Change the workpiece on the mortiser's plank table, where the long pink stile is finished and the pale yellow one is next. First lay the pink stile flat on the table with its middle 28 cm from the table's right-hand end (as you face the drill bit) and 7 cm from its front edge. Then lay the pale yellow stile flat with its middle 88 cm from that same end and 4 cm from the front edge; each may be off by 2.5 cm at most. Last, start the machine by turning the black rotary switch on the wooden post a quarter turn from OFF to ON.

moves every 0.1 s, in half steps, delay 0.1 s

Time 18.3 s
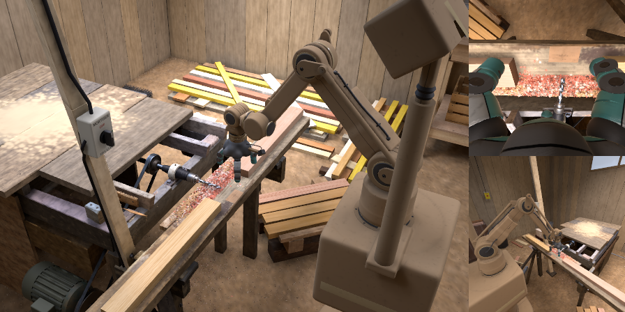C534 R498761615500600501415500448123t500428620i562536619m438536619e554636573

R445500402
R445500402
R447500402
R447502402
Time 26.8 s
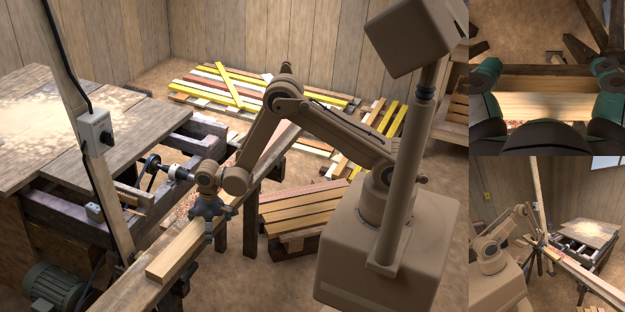C534 R477783566500600500415500448124t500427619i563536619m437536620e533651551

hold
hold
hold
hold
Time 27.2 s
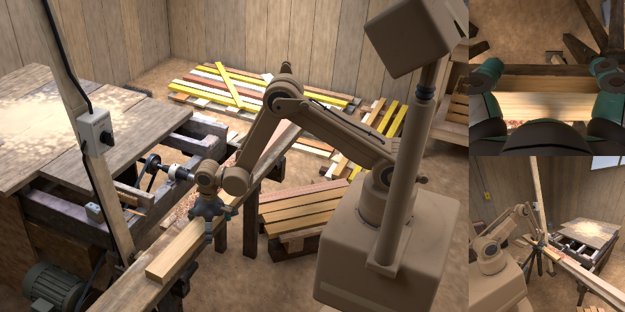C534 R477783566500600500415500448123t500428619i562536619m437536620e533651551

hold
hold
hold
hold
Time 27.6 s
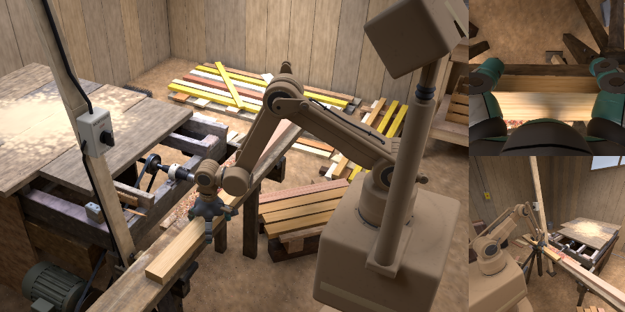C534 R477783566500600500415500448123t500428619i562536619m437536620e533651551

hold
hold
hold
hold
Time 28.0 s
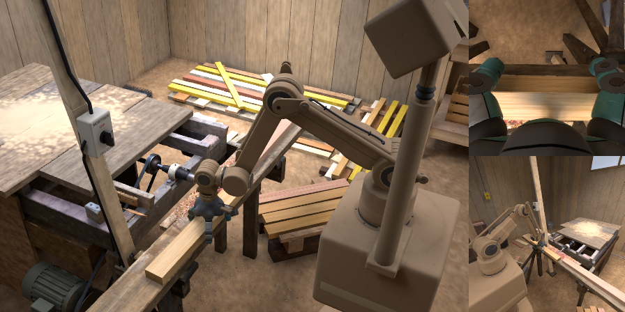C534 R477783566500600500415500448123t500428619i562536619m437536620e533651551

hold
hold
hold
hold
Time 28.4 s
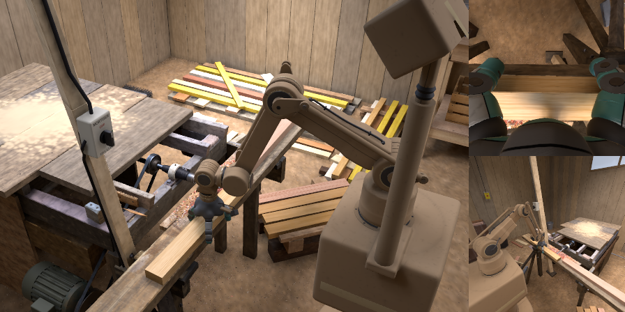C534 R477783566500600500415500448123t500428619i562536619m437536620e533651551

hold
hold
hold
hold
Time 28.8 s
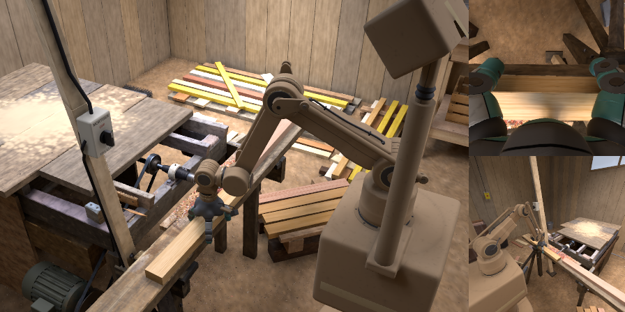C534 R477783566500600500415500448123t500428619i562536619m437536620e533651551

R500482500
R500462500t500503500i498499500m502499500
R500440498502500502500t500506500i495497500m505497500
R501428496505498507500t500509500i492495500m507496500
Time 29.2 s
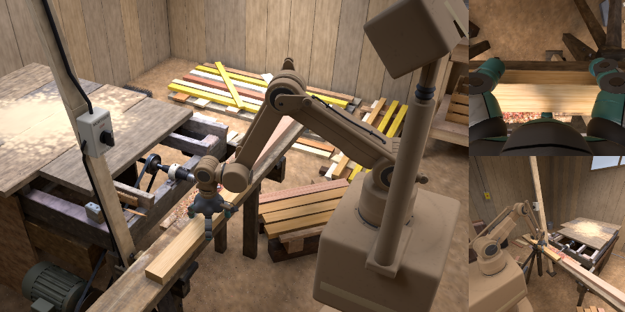C534 R477776566500600500415500448118t500431619i560535619m439535620e536646550

R496414489514494514500t500510500i491495500m509495500
R491406482521492520500t500511500i490494500m510494500
R486406471524492524500t500511500i490494500m510494500
R482408463526492526500t500512500i489494500m510494500
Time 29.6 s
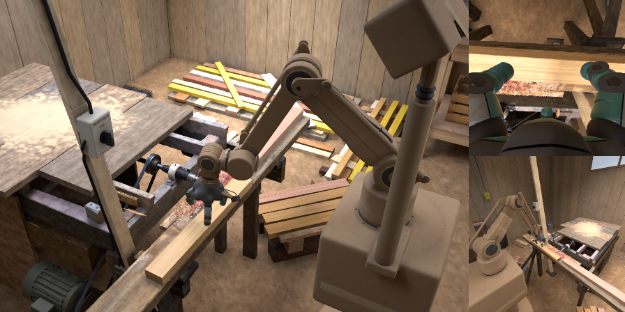C534 R475758562487598512418496443094t500444619i550529619m450529620e546630543

R477414456528490529500t500512500i489494500m510494500
R474416449528490529500t500512500i490494500m510494500
R472418447526490526500t500512500i490494500m510494500
R470420447526490526500t500511500i490494500m510494500
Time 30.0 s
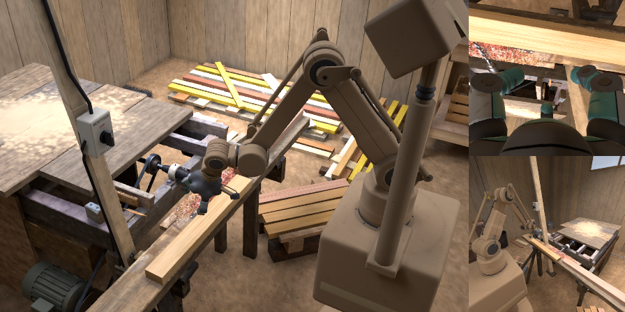C534 R470740552467590528423492437067t500458619i538522619m461523620e558620533

R470420447528492529500t500505500i491495500m510494500
R470418447528492529500t500505500i496498500m505497500
R470418447528490529500i496498500m505497500
R470420447528490529500t500506498i493496497m507496497
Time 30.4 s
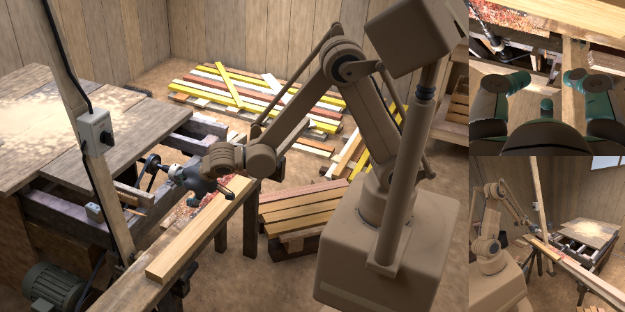C534 R464723541449575541429490430050t500465620i531518620m469518620e566614526

R470420447526490528500t500501500i499499500m501499500
R468418446526490528500t500502499i497498499m504498498
R470420447528490529500t500499501i501501501m499501501
R470420447528490529500
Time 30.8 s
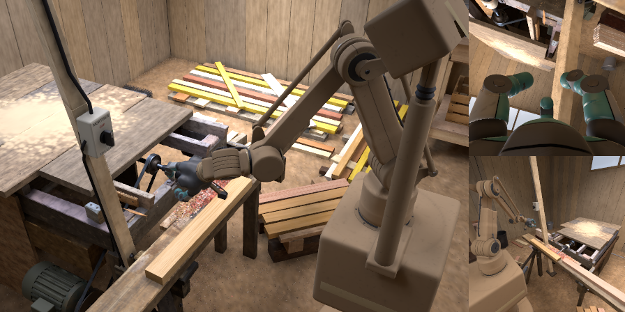C534 R459706530433555549436490424043t500468619i528516619m472516619e572612521

R468420446528490529500
R468418446528490529500
R470418447528490529500
R470420447528490529500
